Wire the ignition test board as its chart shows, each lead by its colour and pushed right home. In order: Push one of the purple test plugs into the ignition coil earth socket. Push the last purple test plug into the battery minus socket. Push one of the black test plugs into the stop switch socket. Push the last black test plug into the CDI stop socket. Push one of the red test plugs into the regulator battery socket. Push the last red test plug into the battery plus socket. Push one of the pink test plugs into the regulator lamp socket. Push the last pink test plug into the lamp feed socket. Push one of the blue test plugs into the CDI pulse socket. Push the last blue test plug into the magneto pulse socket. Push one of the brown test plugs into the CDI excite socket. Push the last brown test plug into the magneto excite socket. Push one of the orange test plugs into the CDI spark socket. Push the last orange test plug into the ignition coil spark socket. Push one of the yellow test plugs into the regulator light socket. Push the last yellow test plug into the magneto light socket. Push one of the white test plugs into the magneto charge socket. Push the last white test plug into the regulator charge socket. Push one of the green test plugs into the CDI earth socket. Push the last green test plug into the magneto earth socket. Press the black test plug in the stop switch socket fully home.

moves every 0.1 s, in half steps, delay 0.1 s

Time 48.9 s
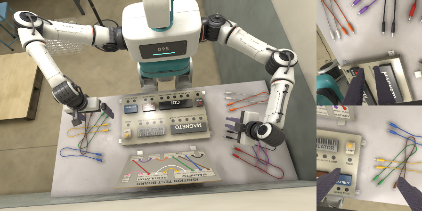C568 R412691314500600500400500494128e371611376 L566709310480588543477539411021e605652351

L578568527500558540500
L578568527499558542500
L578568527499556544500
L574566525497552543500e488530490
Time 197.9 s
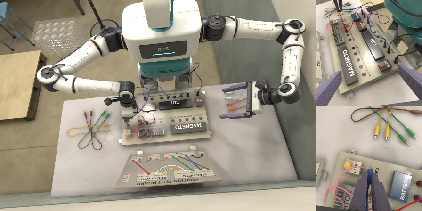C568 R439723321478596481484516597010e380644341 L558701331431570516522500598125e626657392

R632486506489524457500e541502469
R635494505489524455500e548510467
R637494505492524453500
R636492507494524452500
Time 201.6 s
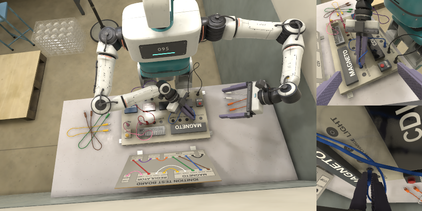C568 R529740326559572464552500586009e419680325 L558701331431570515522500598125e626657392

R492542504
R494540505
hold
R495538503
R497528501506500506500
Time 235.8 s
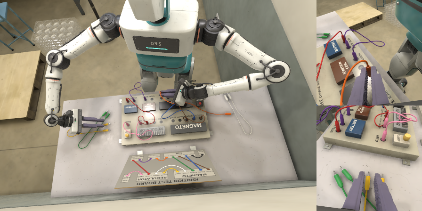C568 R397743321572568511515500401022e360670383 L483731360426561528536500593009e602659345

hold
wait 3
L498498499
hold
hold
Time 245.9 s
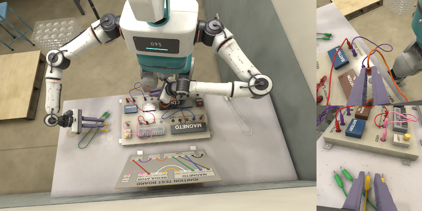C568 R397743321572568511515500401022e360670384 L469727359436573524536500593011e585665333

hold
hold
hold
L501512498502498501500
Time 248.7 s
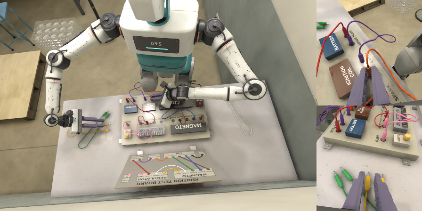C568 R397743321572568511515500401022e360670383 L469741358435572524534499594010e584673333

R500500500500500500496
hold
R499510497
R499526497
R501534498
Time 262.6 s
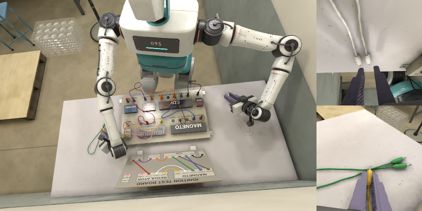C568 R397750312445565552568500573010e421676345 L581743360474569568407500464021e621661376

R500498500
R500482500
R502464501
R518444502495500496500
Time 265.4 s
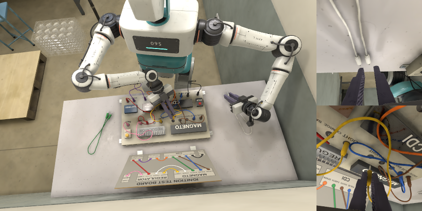C568 R500731324538573444583500556010e404660346 L581743360474569568407500464021e621661376

hold
hold
hold
R497512501499502497500
R496524501497502495500
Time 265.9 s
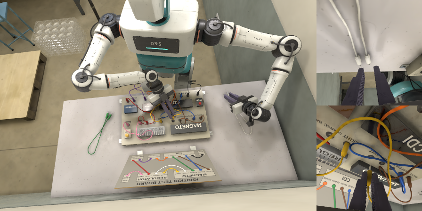C568 R499731324538573443583500556010e404659346 L581743360474569568407500464021e621661376

R497526501
R500522500
R500516500
R500512500
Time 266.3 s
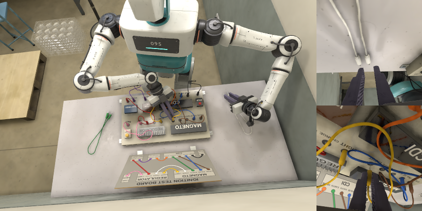C568 R499736324539572442583499555010e403665347 L581743360474569568407500464021e621661376

R500512500
R500512500e504502499
R500508500
hold
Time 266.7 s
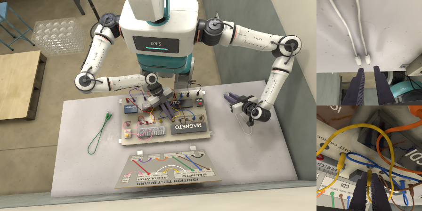C568 R499738324539571442583499556010e403666347 L581743360474569568407500464021e621661376

hold
hold
R497516501501500503500
R497530503503500503500
R496540505505500504500
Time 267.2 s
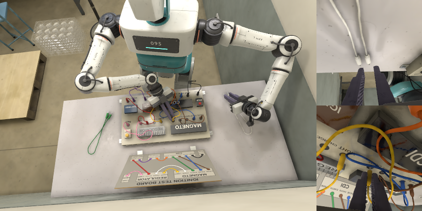C568 R499739324539571442583499556010e403667347 L581743360474569568407500464021e621661376

R496546507509500505500
R496540507
R496540505
hold
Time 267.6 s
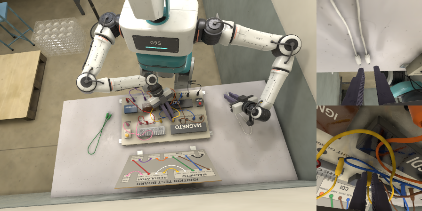C568 R499741324540570441583500556010e403670347 L580743360474569568407500464021e621661376

R497538503
R497528501509500505500
R498516499507500504500e509494497
R500514500505500504500e508494496
Re505498497
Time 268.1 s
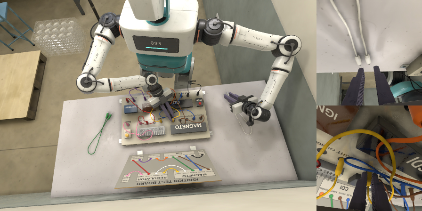C568 R499741324540571441583500556010e403669347 L581743360474569568407500464021e621661376

hold
hold
L507504485
L511508472500498500500
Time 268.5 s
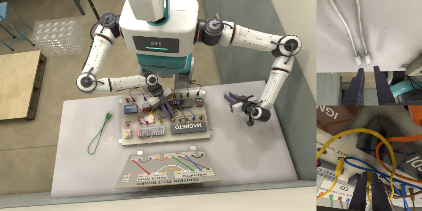C568 R499741324539571442583500556010e403669347 L581743360474569568407500464021e621661376

L512518470
L510528476
L506532487
L502526494
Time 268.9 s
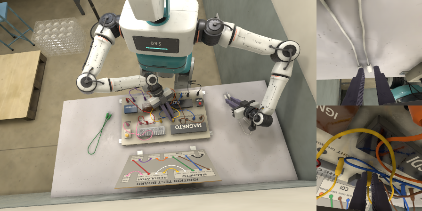C568 R499741324539571442583500556010e403669347 L583748354473568568407500463021e619662371

L500516500
hold
L498502506
L497502510
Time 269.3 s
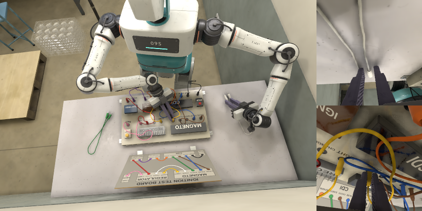C568 R499741324539571442583500556010e404669347 L583750354473569568407500463022e618663369

L493502515
L493502517
L493504517
L495504515
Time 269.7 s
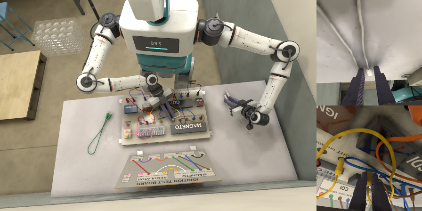C568 R499741324539571442583500556010e404669347 L582750357473569567407500463021e619663371

L497504510
hold
hold
hold
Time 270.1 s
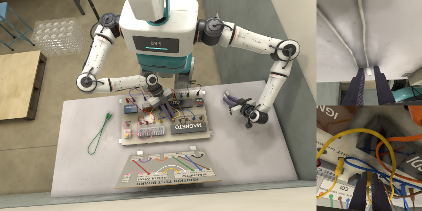C568 R499741324539571442583500556010e404669347 L581750359473569568407500463022e619662372

L499504504
L498504506500498500479
hold
hold
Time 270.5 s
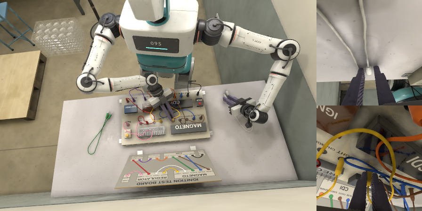C568 R499741324539571442583500556010e404669347 L581750359473569567407501462021e619662373

hold
L500504500499500502500
hold
hold
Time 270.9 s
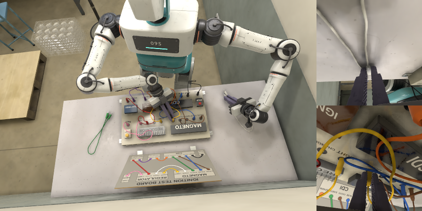C568 R499741324539571442583500556010e404669347 L581750360473569567407500463010e619662373

hold
hold
hold
hold
R498514499504500501511
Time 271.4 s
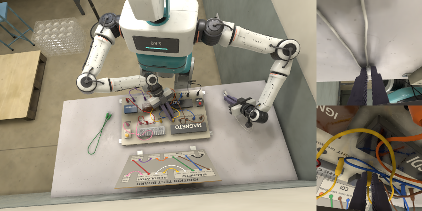C568 R499741324539571442583500556010e404669347 L581750360473569567407500463010e619662373

hold
hold
hold
hold
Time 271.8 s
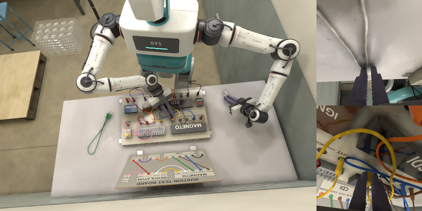C568 R499742325539571442583499556020e403669347 L581750360473569568407500463010e620662373

R502502501
hold
R496490505 L501492498
R492476512 L499474497
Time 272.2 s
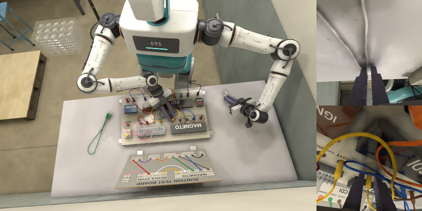C568 R499743325539572443583499556021e404669347 L581750360473568568407500462010e620662373

R481452515504502499500 L487448496495500496500
R469428513509502499500e462432509 L466426487488500490500
R446430510524504497500 L447418477480500485500
R420446508540506494500 L432420470474498481500
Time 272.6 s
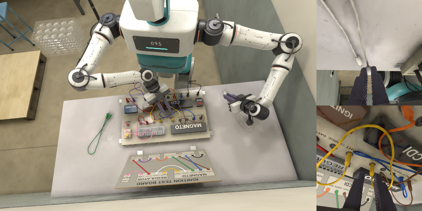C568 R493731328539575446584496555021e398661348 L576738357476575562407502462010e621660378

R401470509552510493500 L419436464465496477500
R390488509559512493500e396472583 L408456458457496472500
R386500510562514497500e417502577 L403476455449494469500e474480431
R383506511563516499500e438510562 L399488449445492468500
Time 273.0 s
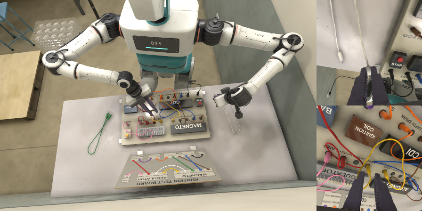C568 R471725329540588475587473541021e376648362 L558725349492593537409509459010e620657375

R387506513562516503500e465510539 L401492448443492467500
R393508512559514506500e484508518 L406494451446494472500e402466364
R397512514556512509500 L411494455447494475500e375474366
R400514512553512512500 L415492456448494477500e350478377
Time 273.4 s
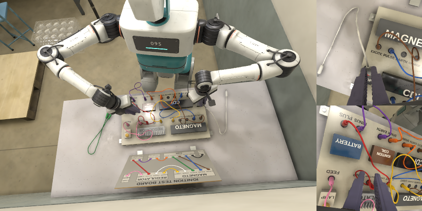C568 R447726332537592512591461516021e367651372 L537723339515599496414511451010e605650349

R402516511550512516500 L415488456448494477500e328476395
R400522510548512519500 L413488456448494479500e309482421
R394526511552512523500 L411486455446496479500e298488449
R388526509553510525500 L423500465453498483500e323490477
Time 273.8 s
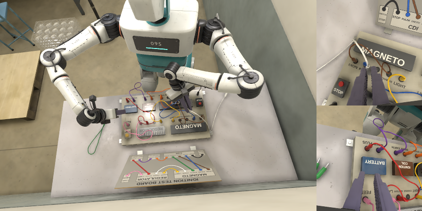C568 R425730334530585543595470494021e369653370 L518721329532586460417505444010e568645326

R386526508552508527500 L450528480469498490500e372490499
R397528507545508529500 L476546490485500495500e421496504
R418534506536504526500 L491548495494500498500e458512501
R444540503524500518500 L498538499
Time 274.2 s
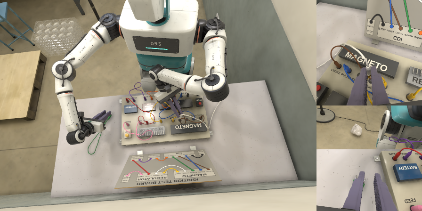C568 R403735336520569570598492479021e379660359 L509727325539573443418499443010e538643324

R474544502512500510500 L499520502
R493536502
R498520499
L500500500
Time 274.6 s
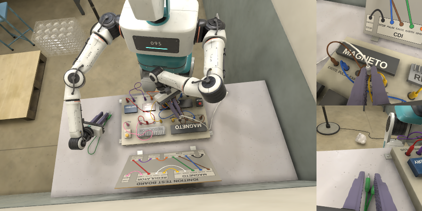C568 R397743336517564575598500478021e387669354 L508731325539573444418499442010e536646324

hold
hold
L502514501500502500500
L501526503498502499500
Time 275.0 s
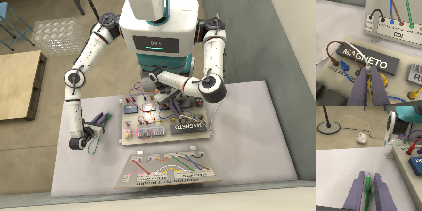C568 R397743336516564575598500479021e388669354 L508731325539573444418499443010e536646324

L501526503
L500522500
L500518500
L500514500
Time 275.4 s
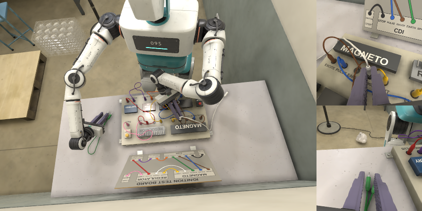C568 R397743336516564575598500479021e388669354 L509736325539572443418499443010e534650323

L500512500
L500512500
L500508500
hold
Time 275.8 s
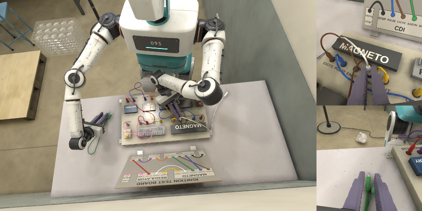C568 R397743336516564575598500479021e388669354 L509738325539572442418499443010e533652323

hold
hold
L499518502504500501500
L497530503505500504500
L496538505505500504500
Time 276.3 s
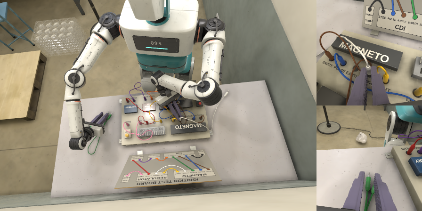C568 R397743336516564575598500479021e388669354 L509740325539572443418499443010e533652323

L496544507509502505500
L496540505
hold
L497532503
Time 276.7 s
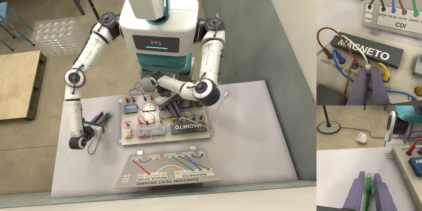C568 R397743336516564575598500479021e388669354 L509742325539571442418499443010e532655324

L497528501
L500518500507500504500
L500508500505500504500
L501504498
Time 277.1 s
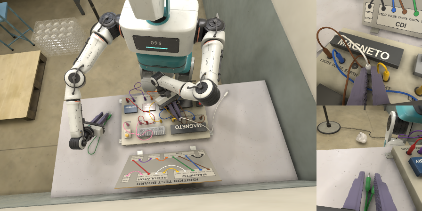C568 R397743336516564575598500479021e388669354 L509743325539572442418499443010e532655324

hold
hold
hold
L500504500500500500512
hold
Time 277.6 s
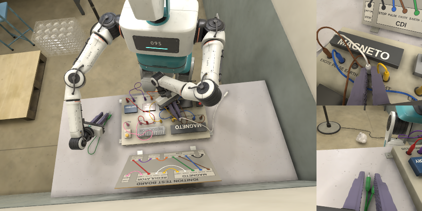C568 R397743336516564575598500479021e388669354 L509743325539573443418499443010e533655323

hold
hold
hold
hold
hold
